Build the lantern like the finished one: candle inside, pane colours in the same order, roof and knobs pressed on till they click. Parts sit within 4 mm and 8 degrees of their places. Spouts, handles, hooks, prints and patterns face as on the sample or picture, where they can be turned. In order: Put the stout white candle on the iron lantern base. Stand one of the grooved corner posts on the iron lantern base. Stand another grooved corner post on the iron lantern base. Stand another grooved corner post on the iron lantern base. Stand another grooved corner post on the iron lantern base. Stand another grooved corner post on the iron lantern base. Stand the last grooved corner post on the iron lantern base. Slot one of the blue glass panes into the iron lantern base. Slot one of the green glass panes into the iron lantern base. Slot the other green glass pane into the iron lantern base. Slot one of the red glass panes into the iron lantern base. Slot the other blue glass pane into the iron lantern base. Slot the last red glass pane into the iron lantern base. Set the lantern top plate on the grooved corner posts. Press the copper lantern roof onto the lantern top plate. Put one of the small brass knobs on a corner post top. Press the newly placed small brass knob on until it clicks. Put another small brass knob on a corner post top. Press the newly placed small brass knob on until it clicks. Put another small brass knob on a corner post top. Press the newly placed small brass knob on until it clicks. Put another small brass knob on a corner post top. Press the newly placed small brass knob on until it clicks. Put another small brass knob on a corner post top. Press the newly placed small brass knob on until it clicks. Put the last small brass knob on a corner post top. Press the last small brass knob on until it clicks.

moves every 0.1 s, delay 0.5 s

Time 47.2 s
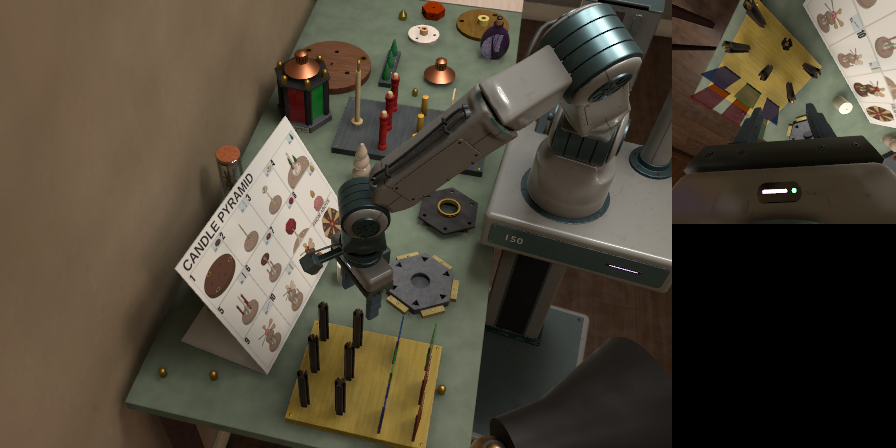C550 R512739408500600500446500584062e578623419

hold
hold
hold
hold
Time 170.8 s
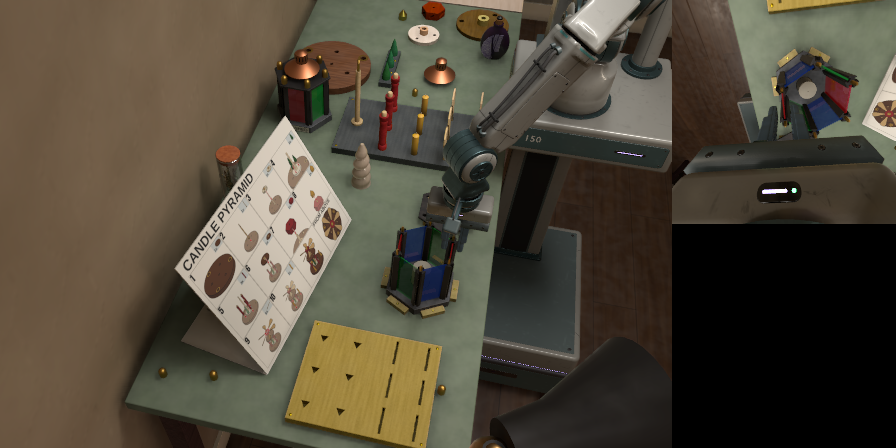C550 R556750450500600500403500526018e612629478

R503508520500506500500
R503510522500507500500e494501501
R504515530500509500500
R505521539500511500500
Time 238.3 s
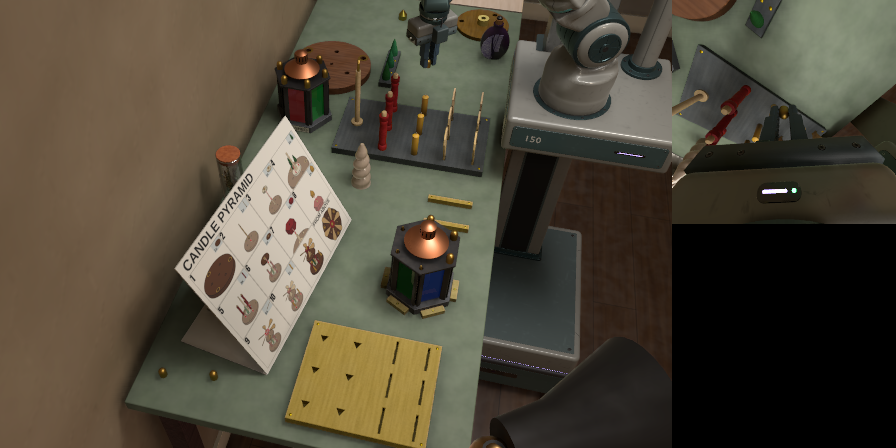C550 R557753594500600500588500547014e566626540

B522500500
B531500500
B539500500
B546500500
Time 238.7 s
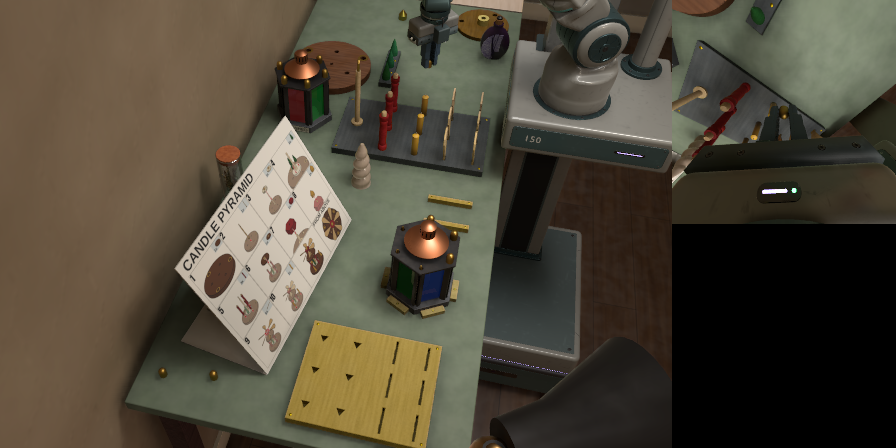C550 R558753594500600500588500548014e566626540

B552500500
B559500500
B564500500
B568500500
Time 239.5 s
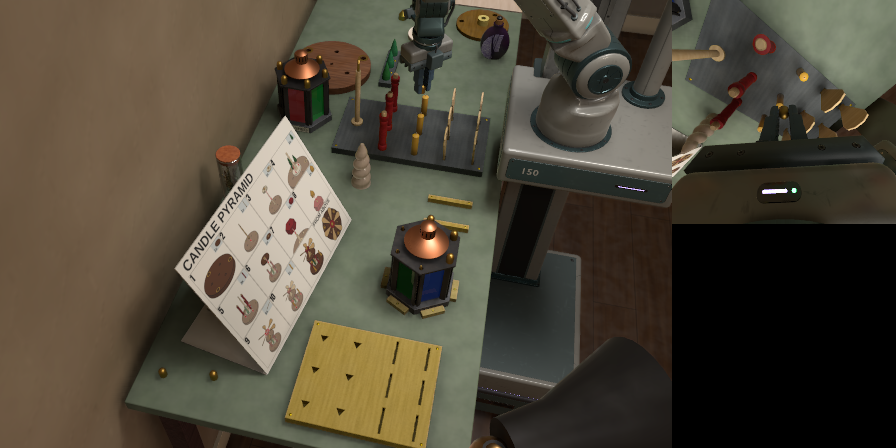C550 R551753566500600500588500548014e559626512

B572500500
B569500500
B566500500
B561500500
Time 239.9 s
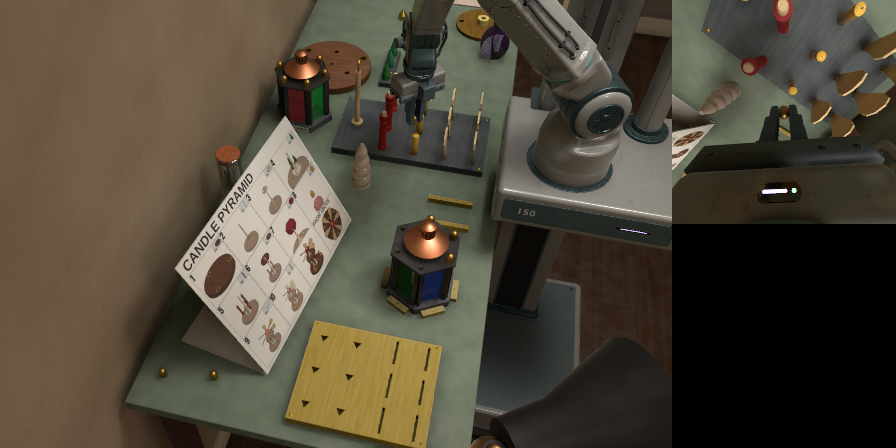C550 R544753538500600500588500548014e552626484

B555500500
B548500499
B541500499
B534500500
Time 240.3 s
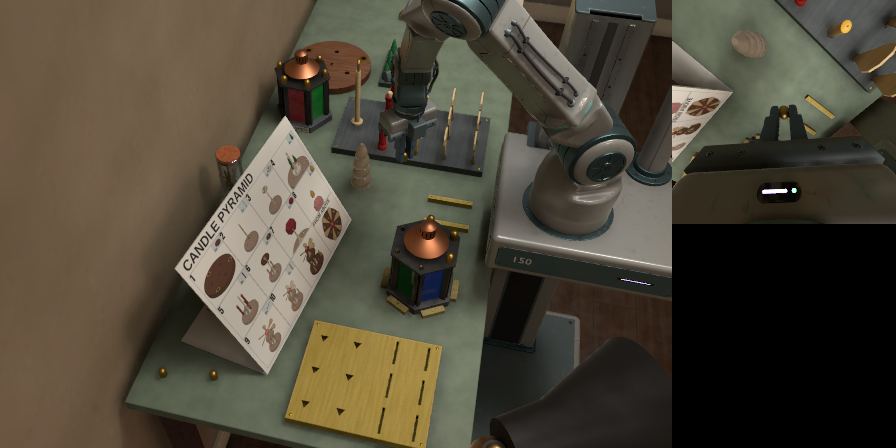C550 R536753509500600500588500548014e545626455

B525500500
B516500500
B507500500
hold
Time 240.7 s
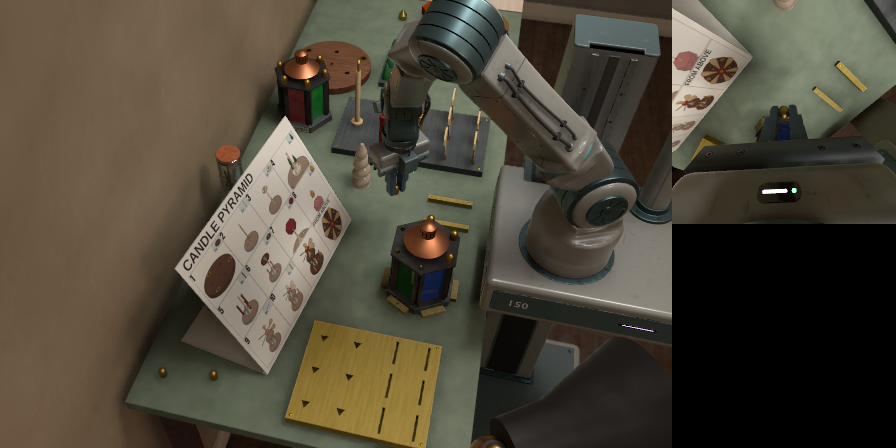C550 R531753486500600500588500548014e539626432

hold
hold
hold
R503493493500497500500
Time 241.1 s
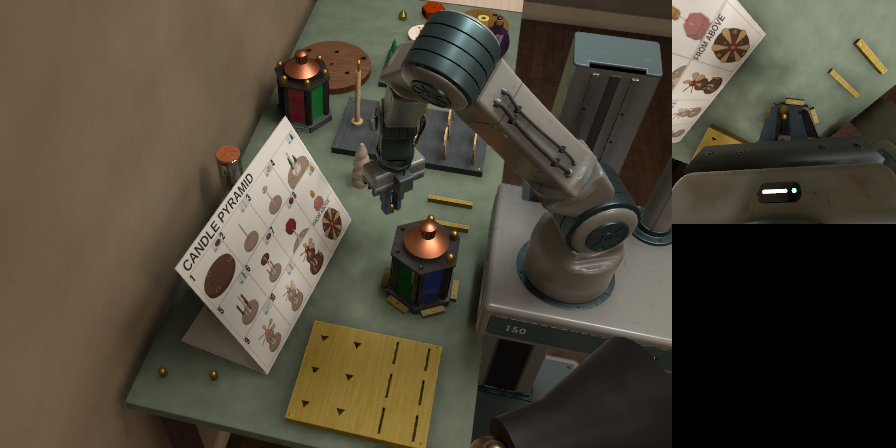C550 R528753475500600500588500548014e536626421

R507486485500493500500
R511480478500489500500
R513480475500488500500
R511487477500489500500
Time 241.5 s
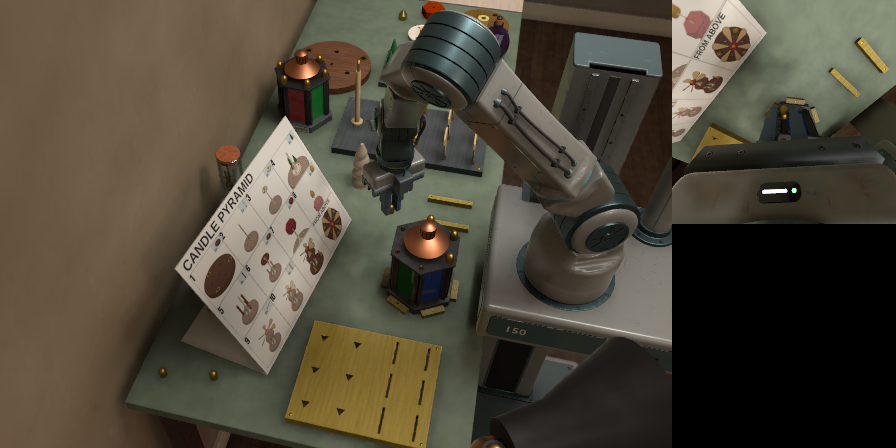C550 R528753475500600500588500548014e536626421

R508496482500492500500
R504504490
R502507496499498499500
R501506499
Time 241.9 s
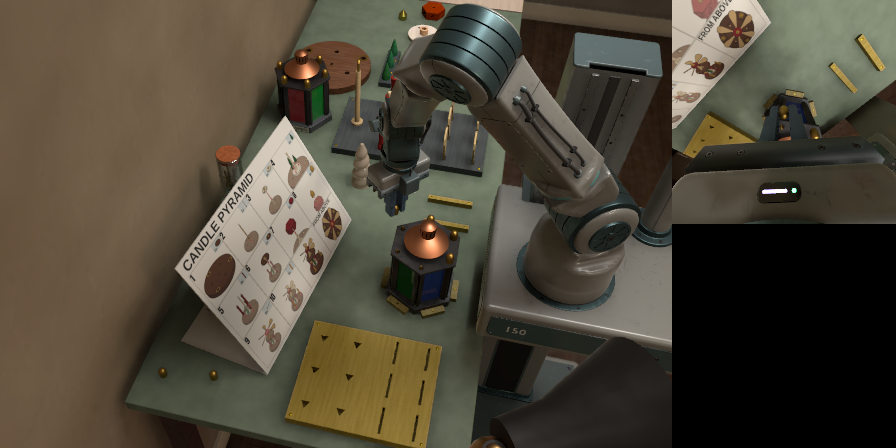C550 R530750471500600500585500553014e543620417

R500502500
hold
hold
hold
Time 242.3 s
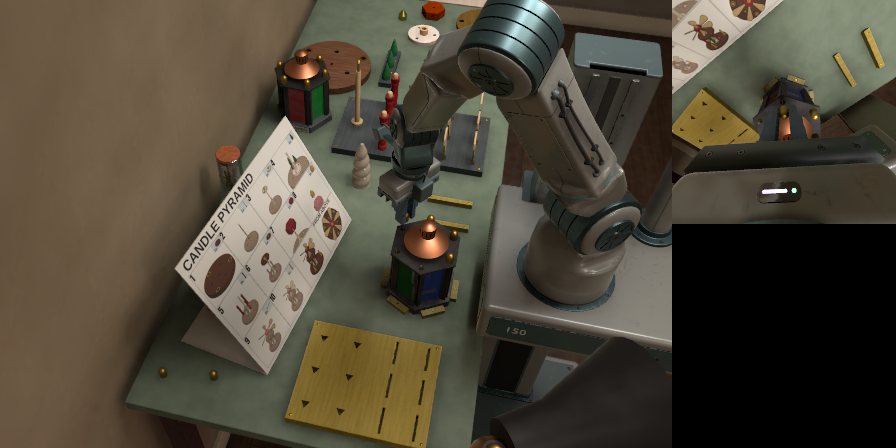C550 R534746462499600500576500565014e551616414

hold
hold
R499501500
R498503500
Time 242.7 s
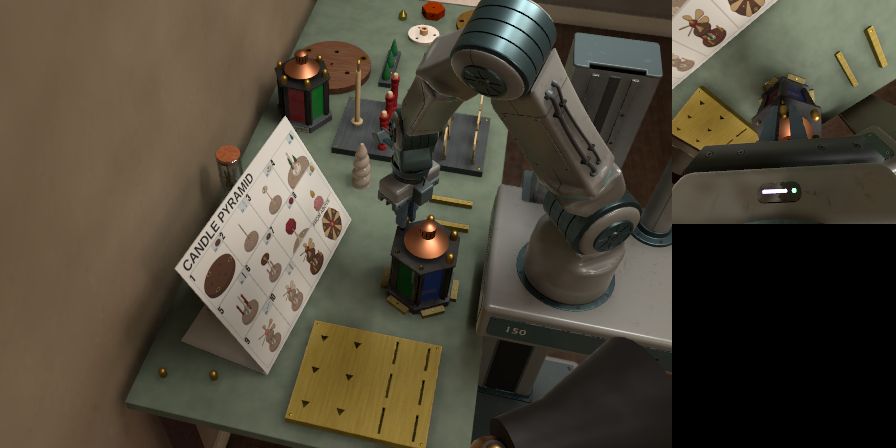C550 R534747462500600499576500565014e550616415

R498504501
R498505501
R498505501
R499504500
R500504500
R500504500
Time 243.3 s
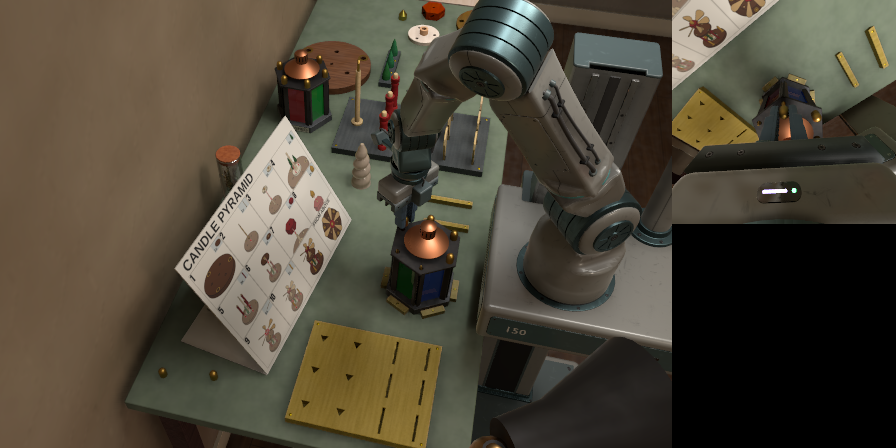C550 R533748462500600499576500565014e549617415

R500504500
R500504500
hold
R500501500
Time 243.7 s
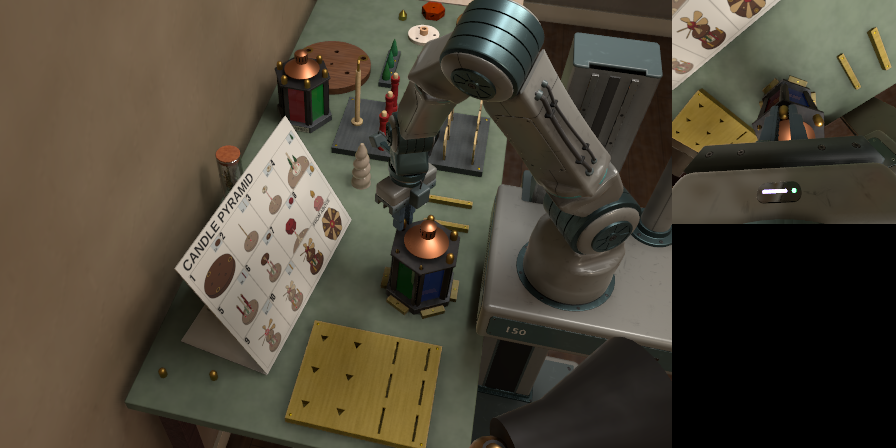C550 R533750462500600499576500565014e547618416

hold
hold
R500501500500500500510
R500501500500500500509
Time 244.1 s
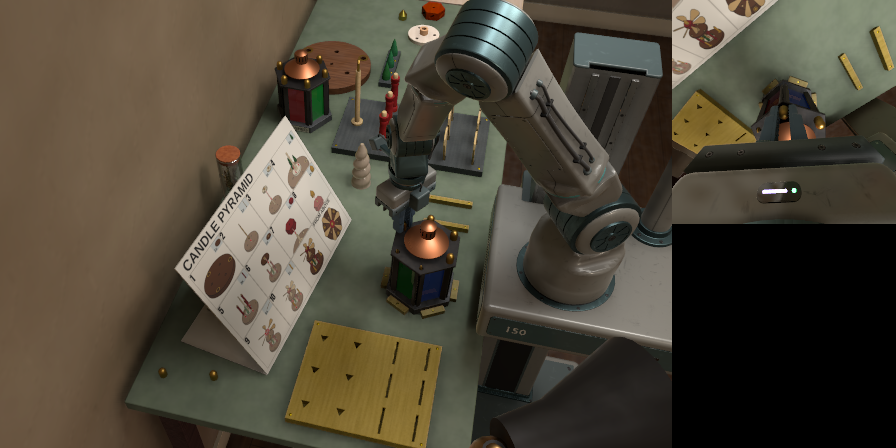C550 R533752462500600499576500565014e546619417

hold
hold
R501494500
R501485500501500501500
R500484499
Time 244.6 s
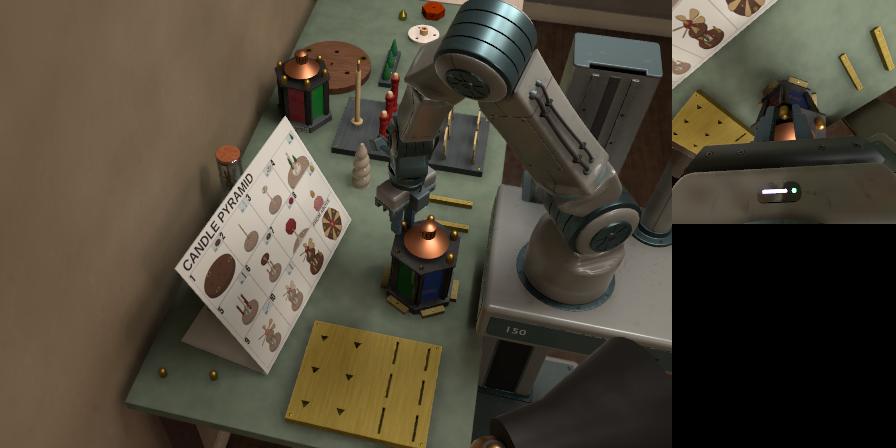C550 R533752462500600499576500565024e545619417

R500491499
hold
hold
R501500500500500500478
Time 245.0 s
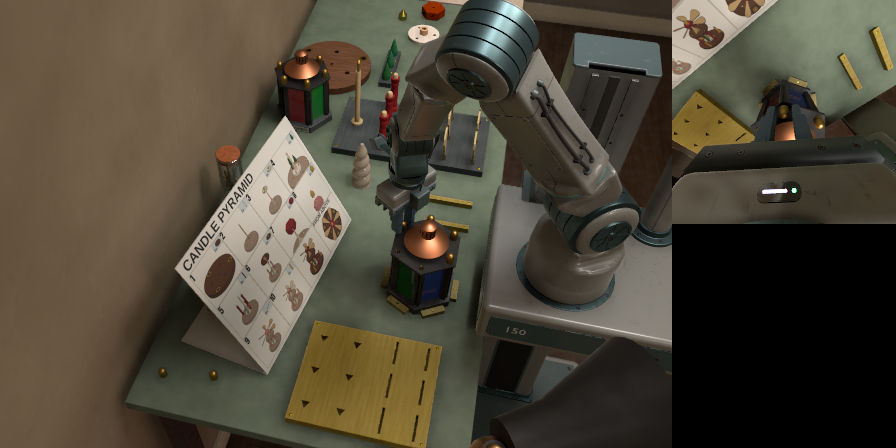C550 R533751462500600499576500565023e546619417

hold
hold
hold
hold
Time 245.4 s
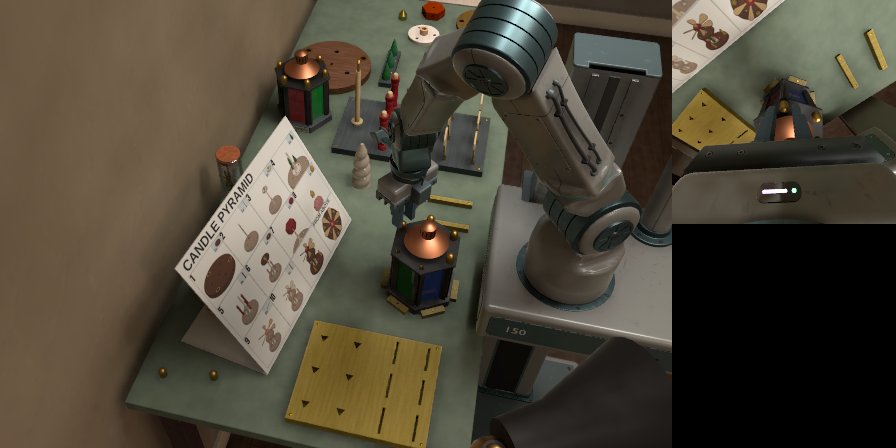C550 R533747462499600500576500565023e550616415

R500502500
R499504500
R499506500
R500506500
R501509500
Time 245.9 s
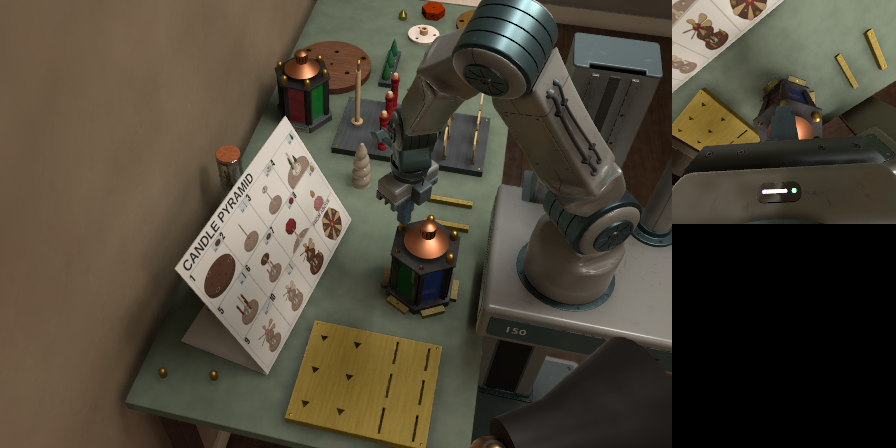C550 R533747462499600500576500565000e550616415

R500512499500500499500
R500512499
hold
hold
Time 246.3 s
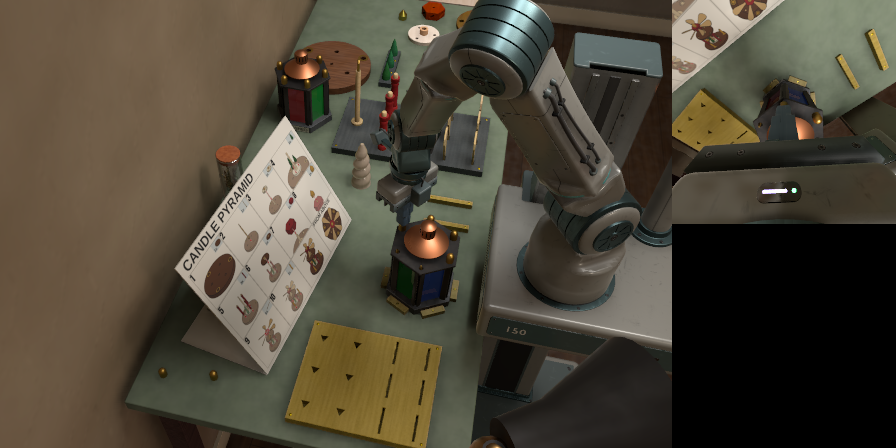C550 R533748462499600500576501565000e549617415

R500501499500500499535
R500492499
R500486500500500500500
R501486500
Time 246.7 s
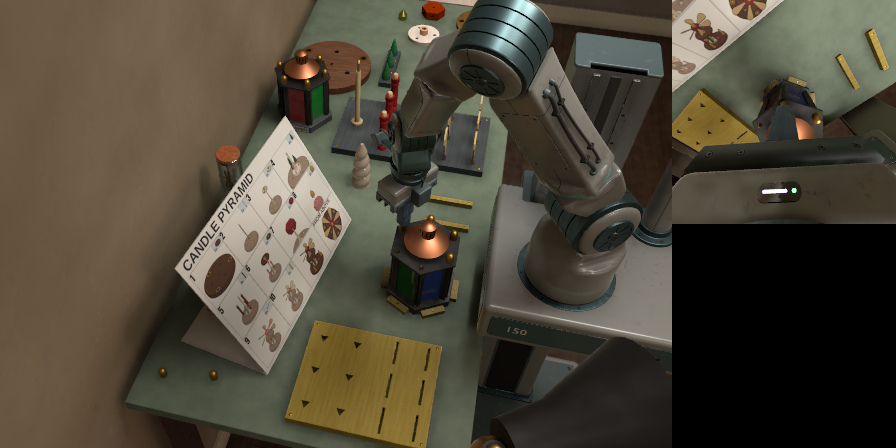C550 R533748462499600500576500565000e549617415

R500492500
R499497500
hold
hold
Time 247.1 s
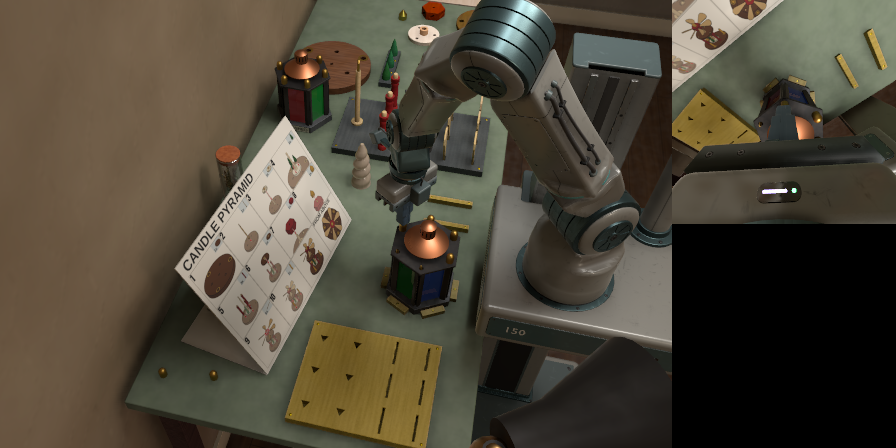C550 R533746462500600500576500565000e550617414

hold
hold
hold
Re507495511
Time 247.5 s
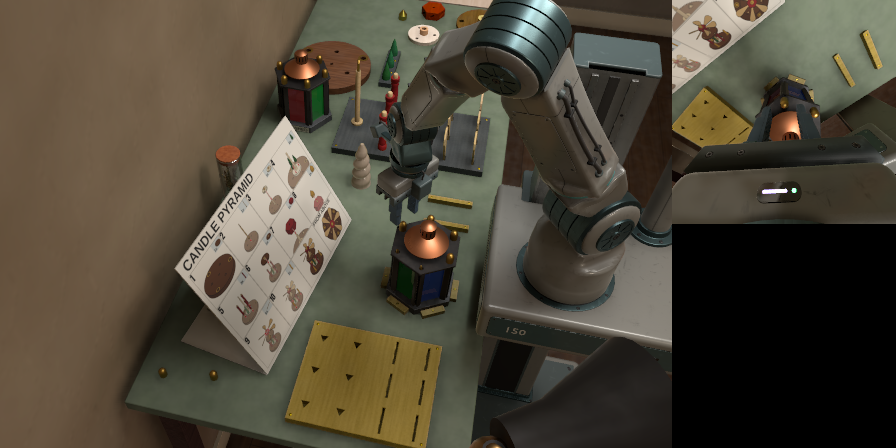C550 R533743462500600500576500565035e553615413

Re512491520
Re513491522
Re512493520
Re510495517
hold
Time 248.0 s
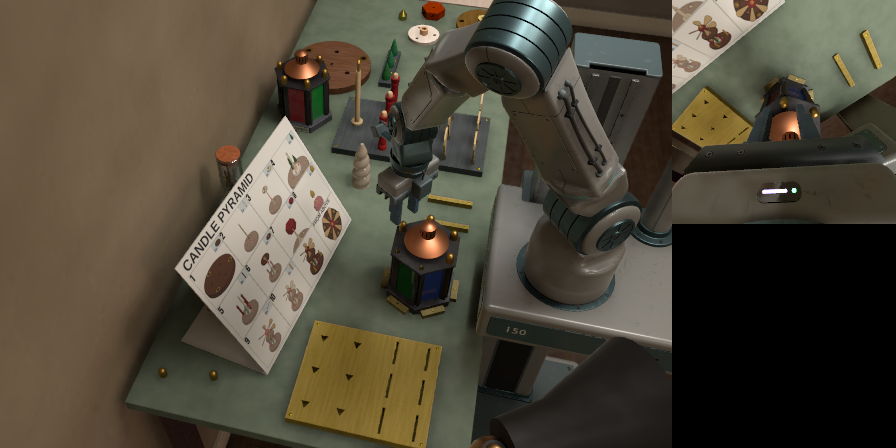C550 R533743462500600500576500565035e553614413

hold
hold
R496496492500502500500
R490492483501505501500
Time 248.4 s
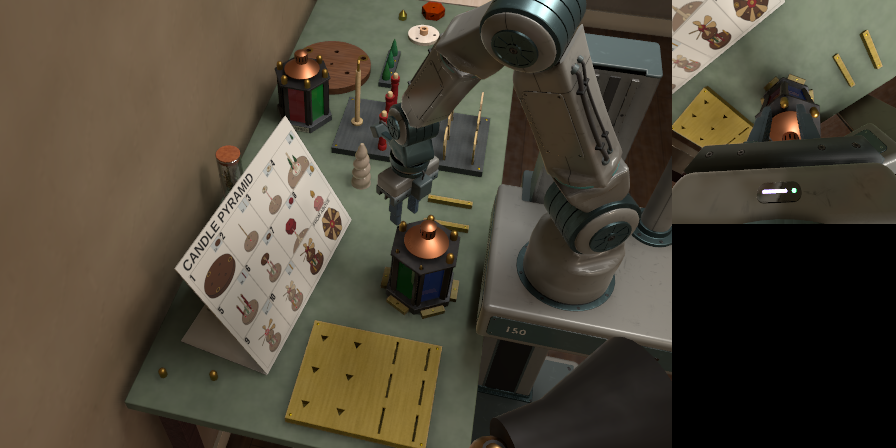C550 R533743462500600500576500565035e558611421

R481494470502510501500
R475499460503513502500
R470505454503515502500
R469507453503516502500
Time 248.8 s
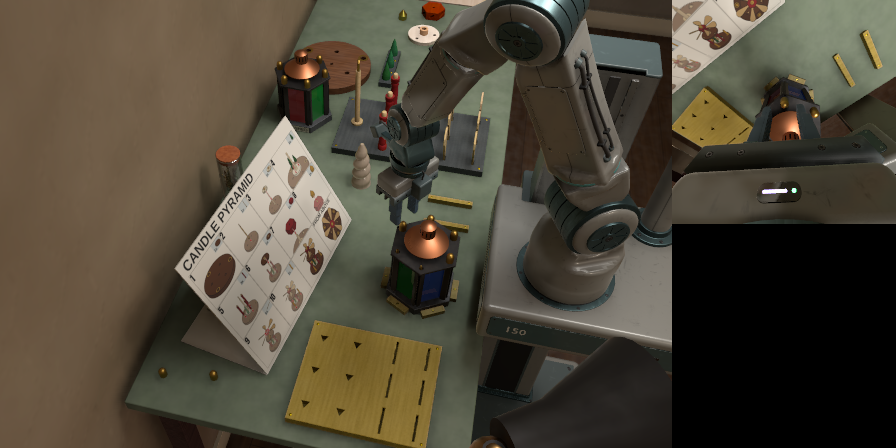C550 R533743462500600500576500565035e560610423

R468509454502516502500
R467510455502515502500
R466512457503515501500
R466512458503515501500
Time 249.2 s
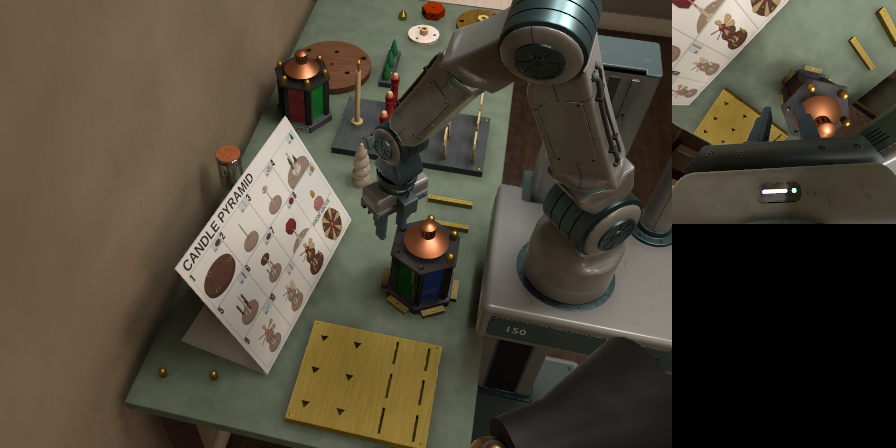C550 R524742449498600503585500553035e561610414

R468511463503514501500
R473509470502512501500
R480506479501508501500
R485505485501506501500
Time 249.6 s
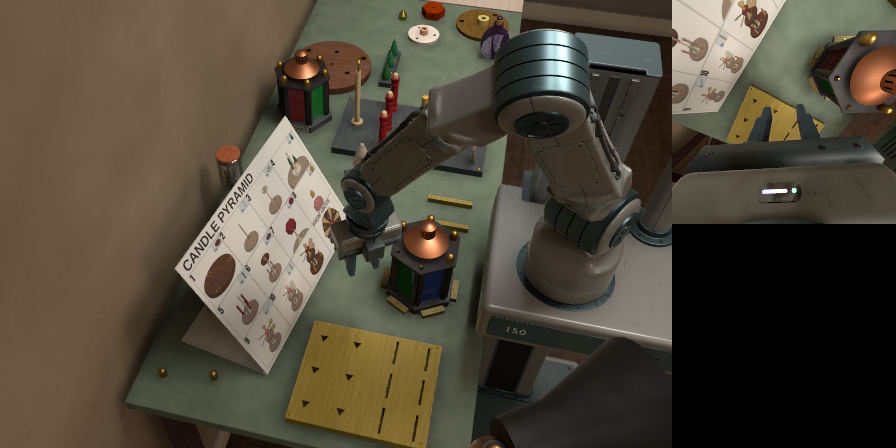C550 R511745430497600508594500533035e557616397

R483506484501507501500
R476508478502509501500
R466511472502511500500
R459513470503514500500
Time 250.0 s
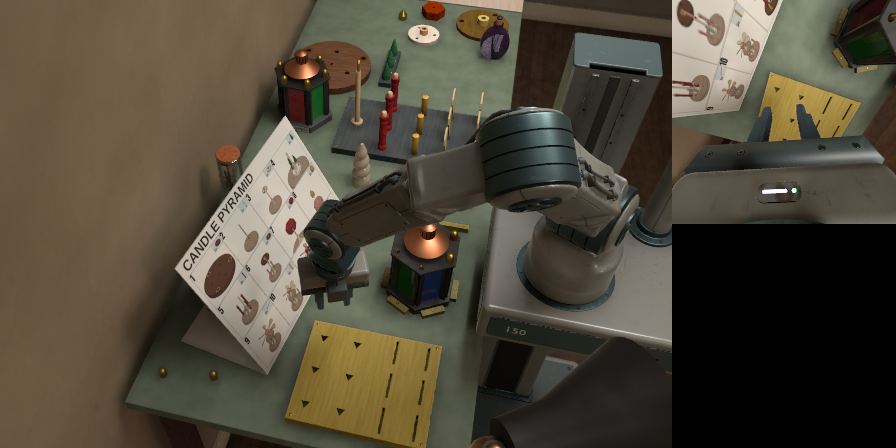C550 R498750415499599512599499515035e553627379

R455515472503515500500
R453516475503515500500
R450516481503515500500
R448517487503515500500
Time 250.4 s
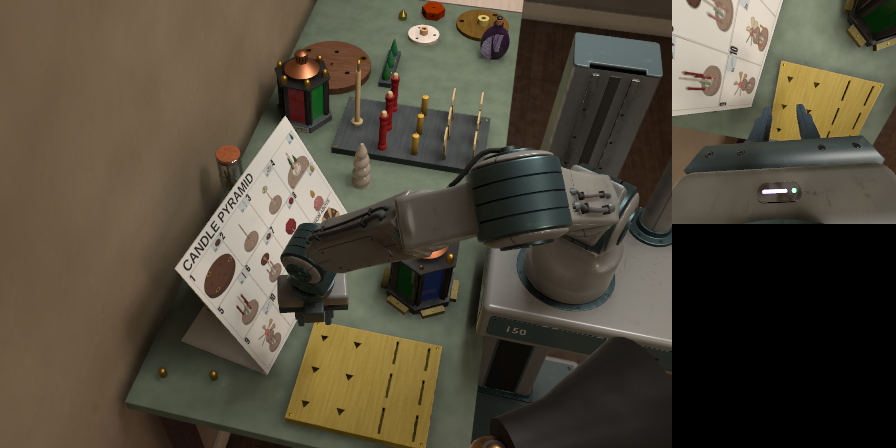C550 R490753408500599515600500503035e550635372

R448519495503514500500
R449521502502514500500
R456523507502512500500
R465523510502510500500
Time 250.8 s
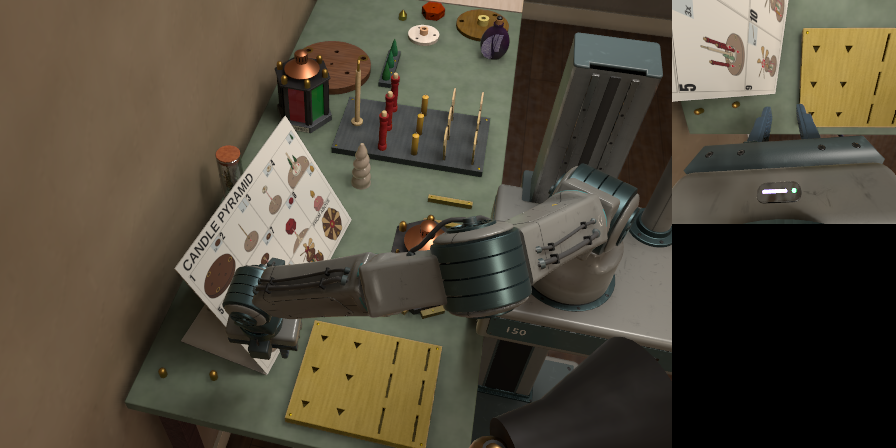C550 R471759396504598519598499482035e542653363

R479519508501506501500
R489514505500503501500
R496507502
hold
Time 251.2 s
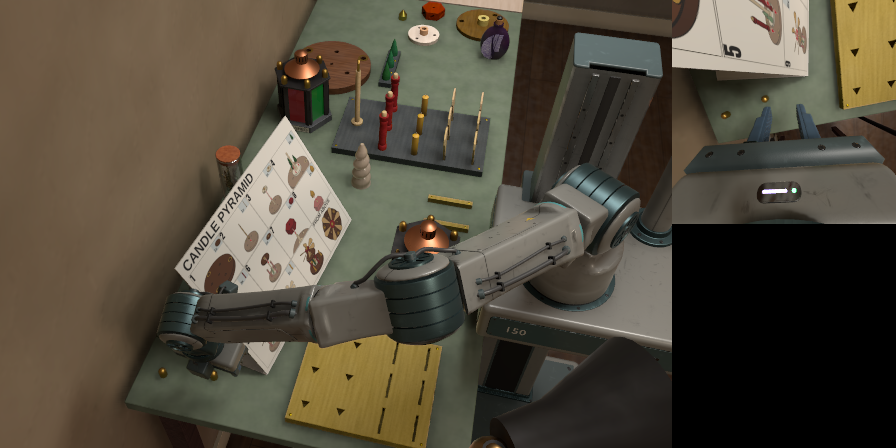C550 R450767395509597522593500462035e527674367

hold
hold
hold
hold
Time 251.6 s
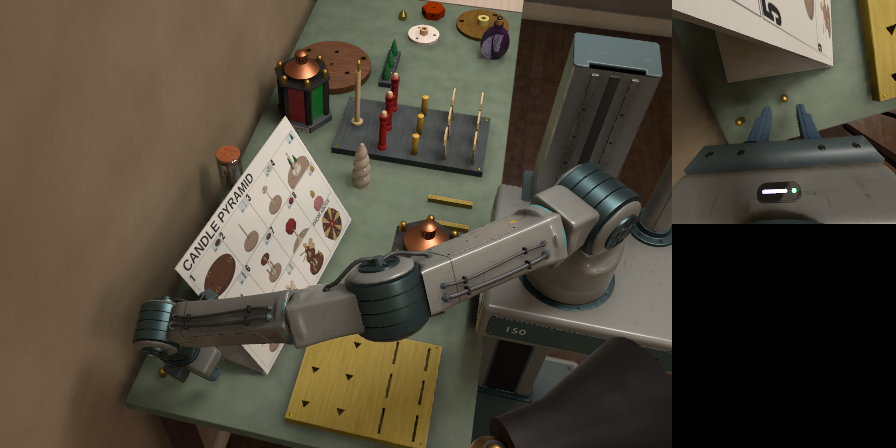C550 R442774397511597523589500455035e518687376

hold
R503507504
R506514508
R506521508
R503521504
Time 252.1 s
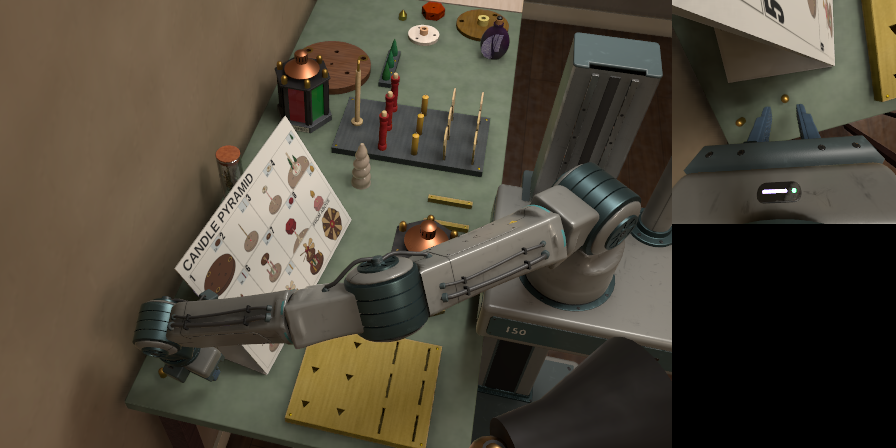C550 R442774398511597522589500455035e518687376

R501518502
R500512500
R500505500
hold
hold
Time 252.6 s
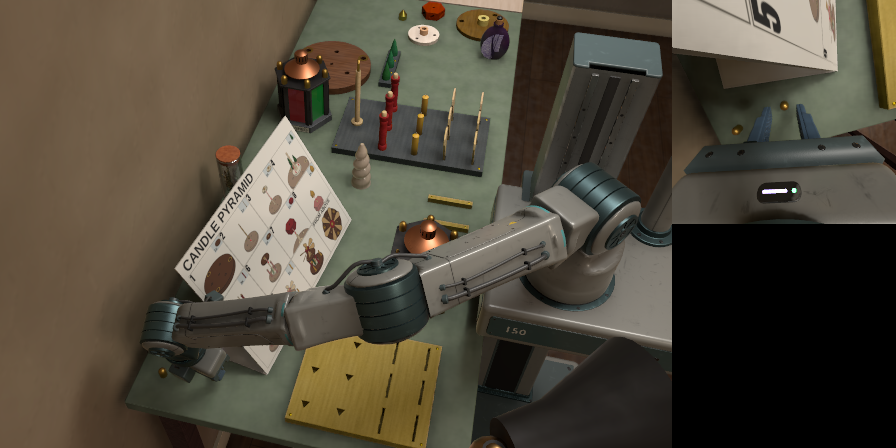C550 R444779400511597522589500455035e518689376

R500500500500500500465
hold
hold
hold
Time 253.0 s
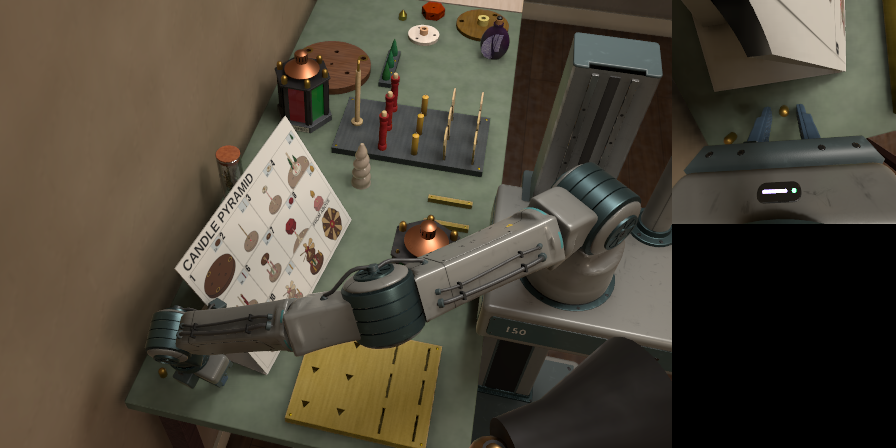C550 R444785400511597522589500455035e517692377

hold
hold
R500486498
R500470497
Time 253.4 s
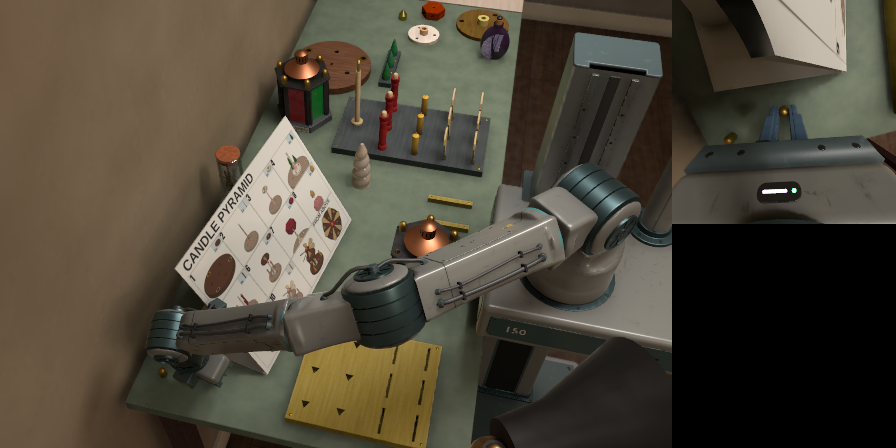C550 R444785400511597522589500455014e517692377

R500454495e506473494
R502447495e509470493
R504442495500501500500e511466493
R509443496500502499500e513465494
R516447498500503499500e517464492
R523456499500504500500
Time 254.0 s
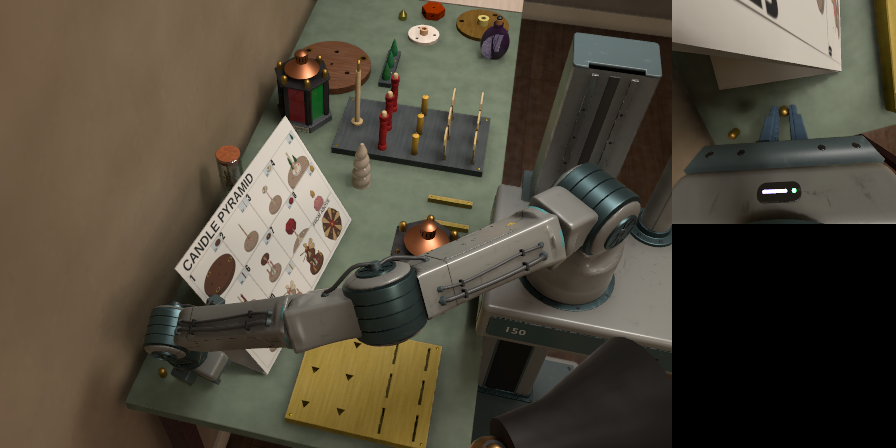C550 R444779400511597522589501455013e518688376

R535471503500506500500
R545486509500508499500
R551496517500510499500
R553498523501510500500
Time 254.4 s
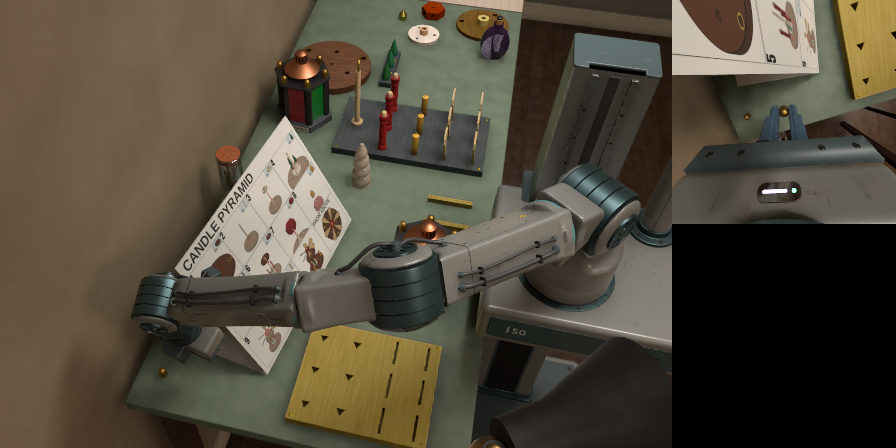C550 R446756398511597522589500454013e523674373

R554498527501511500500
R553498530500511500500e522478495
R550498533500511499500e518480499
R549498534500510499500
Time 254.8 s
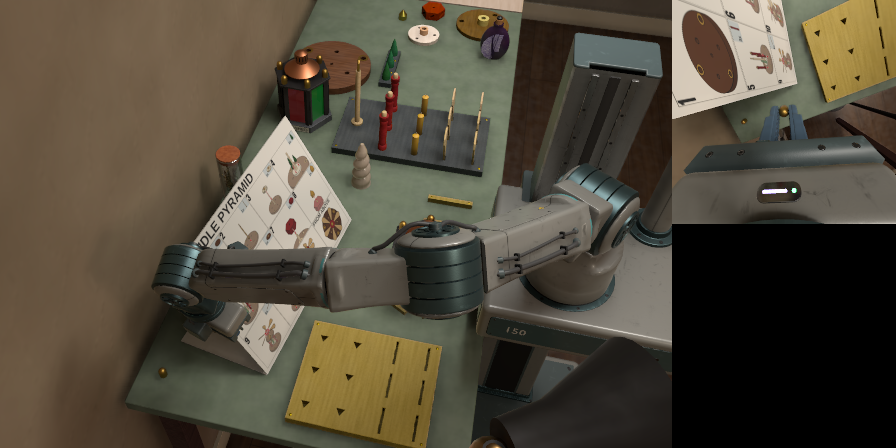C550 R459744399513597520585500447013e533660367

R548498535501510499500
R546498536501510500500
R545499537500511500500
R544500538500511500500
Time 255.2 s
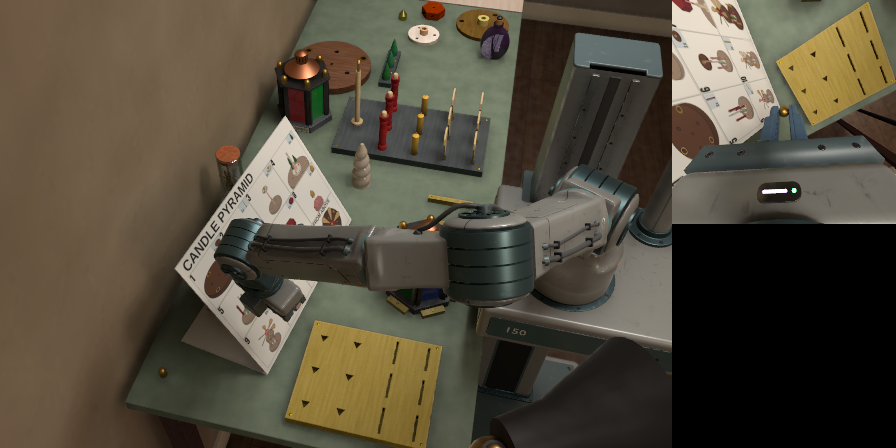C550 R479743407515597519577500436013e544649364

R544501539500511499500
R542502538501510499500
R538505534501509500500
R532507529501508500500
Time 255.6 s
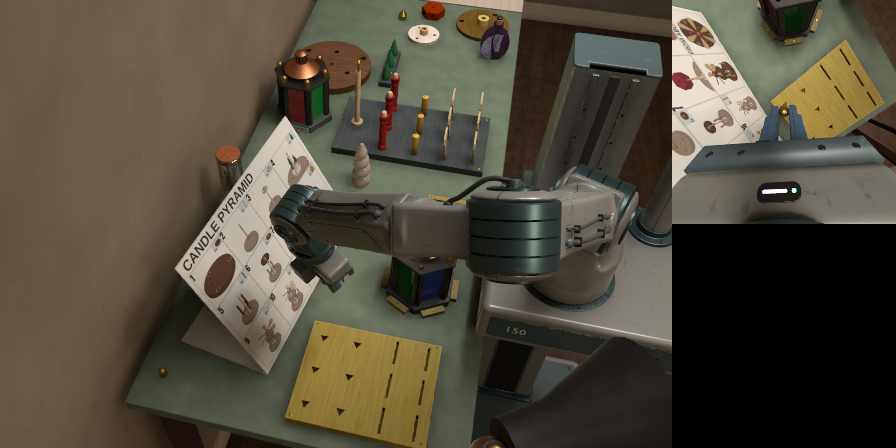C550 R501742423518597516566500425013e549641366

R521508520500505500500
R511508512500503499500
R504506505
R501502501
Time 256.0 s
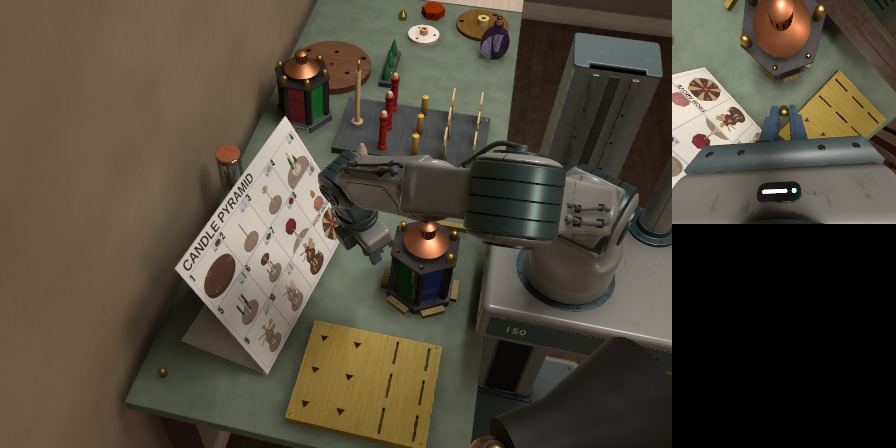C550 R519743439521597513553500415013e549635373

hold
hold
R500500500
hold
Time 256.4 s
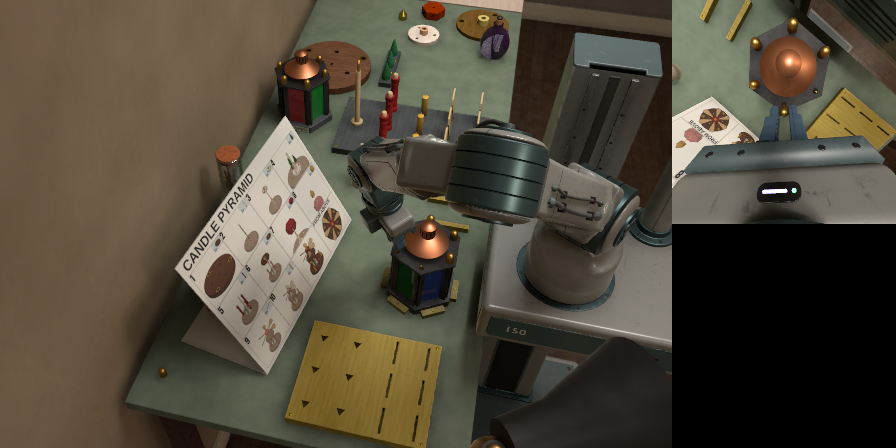C550 R529746448522597511546500411013e545633379

hold
R500501500
R500503500
R501505499
R501506499
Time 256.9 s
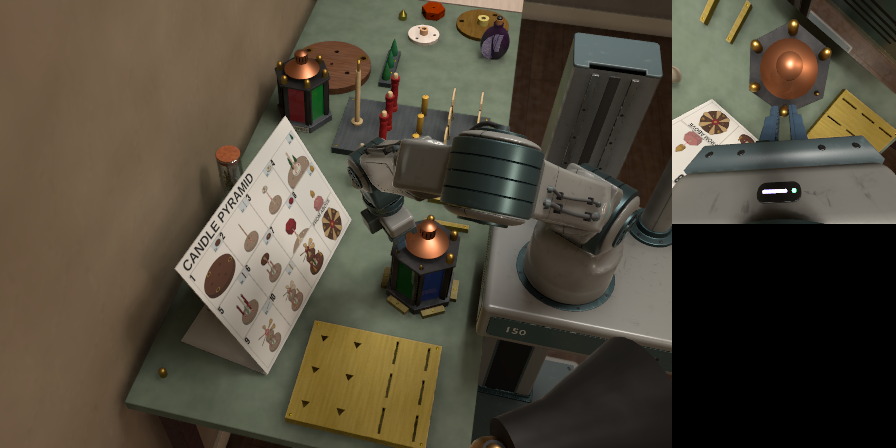C550 R530747448522597511546500411013e544634379

R501506500
R500505500
R500505500
R500505500
R500504500
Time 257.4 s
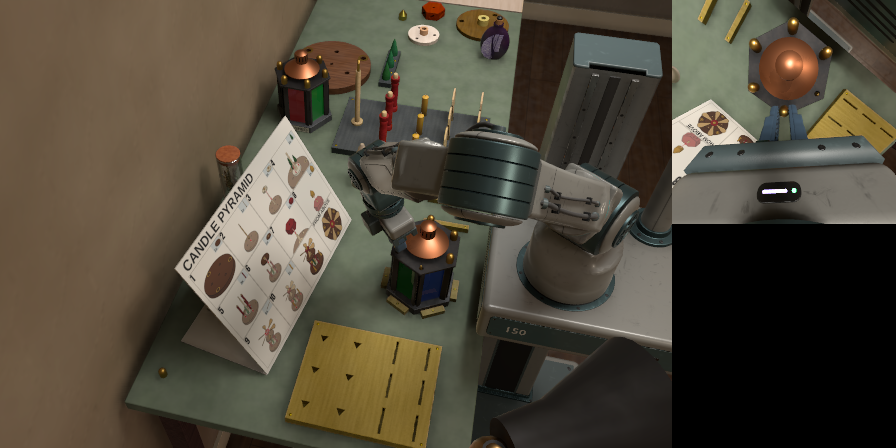C550 R530748448522597511546500411013e543634380

R500504500
hold
hold
R500500500
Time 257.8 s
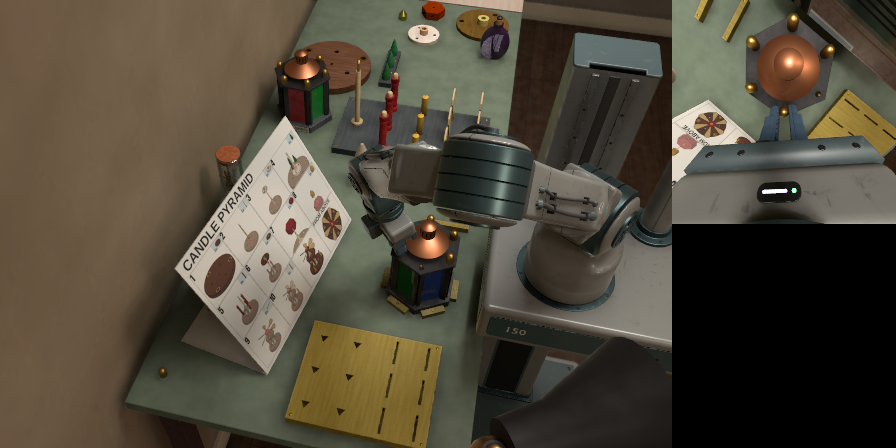C550 R530750448522597511546500411013e542635380

hold
hold
hold
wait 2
R500500500500500500510
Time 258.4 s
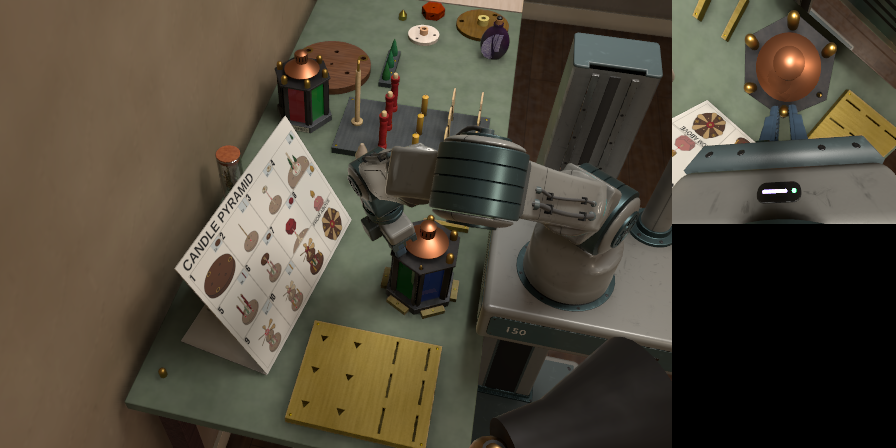C550 R530751448522597511546500411013e541636380

R500500500500500500509
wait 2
R501495500498500504500
R501487500495500510500
R501485501495500511500
R501491501497500506500
R499498499
